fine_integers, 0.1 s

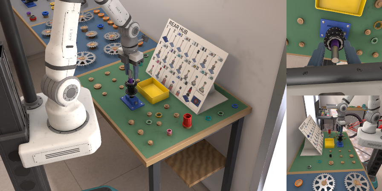R 364 189 156, 0 0 -100, 53 -85 0, 41. Camera 106 -1068 1023, 19 77 -61, 97 -26 -3
36396,18932,15555,30173,8701,18,4080

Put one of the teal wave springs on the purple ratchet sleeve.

38751,22089,15237,30247,8437,17,4080
